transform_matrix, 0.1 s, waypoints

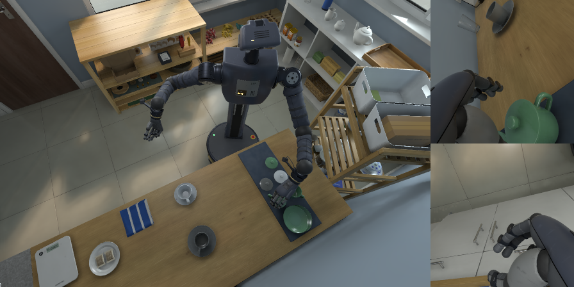R 382 -560 152, 86 -40 -33, -29 14 -95, 24, tips 15 27 125, 23 66 125, 6 67 125, -10 40 66, -21 39 59. L 670 198 110, 31 11 -95, -58 81 -9, 96, tips 15 9 124, 21 -102 125, 4 -102 125, -12 -103 122, -28 -102 104. Base. Camera 927 -140 1201, -45 -2 -89, -6 100 1
right matrix: -0.426 -0.295 0.855 0.382 -0.905 0.139 -0.403 -0.560 0.000 -0.945 -0.326 0.152; gripper: 0.024; thumb: 0.015 0.027 0.125; index: 0.023 0.066 0.125; middle: 0.006 0.067 0.125; ring: -0.010 0.040 0.066; little: -0.021 0.039 0.059
left matrix: -0.758 -0.576 0.307 0.670 -0.573 0.812 0.109 0.198 -0.312 -0.093 -0.945 0.110; gripper: 0.096; thumb: 0.015 0.009 0.124; index: 0.021 -0.102 0.125; middle: 0.004 -0.102 0.125; ring: -0.012 -0.103 0.122; little: -0.028 -0.102 0.104
base: 0.000 0.000 0.000

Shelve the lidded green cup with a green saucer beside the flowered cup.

right matrix: -0.419 -0.297 0.858 0.381 -0.908 0.141 -0.395 -0.560 -0.004 -0.944 -0.329 0.152
left matrix: -0.691 -0.582 0.429 0.666 -0.550 0.808 0.211 0.197 -0.470 -0.090 -0.878 0.088; index: 0.021 -0.101 0.125; middle: 0.004 -0.103 0.125; ring: -0.012 -0.103 0.121
